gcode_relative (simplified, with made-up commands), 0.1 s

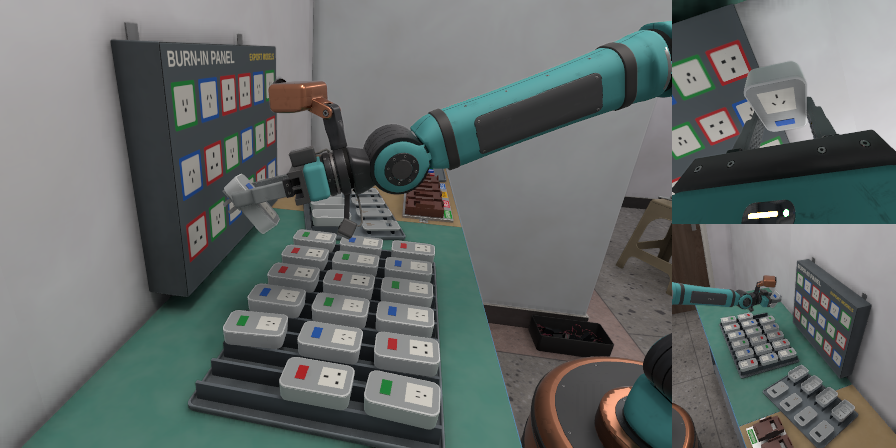R 903 -161 236, 95 -17 -26, 21 97 14, 54. Camera 926 427 437, -25 -89 -39, -97 25 4

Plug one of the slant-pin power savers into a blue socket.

G91 G1 X-4.3 Y-14.0 Z11.4 A-1.5 B-3.7 C-1.1 S47.4
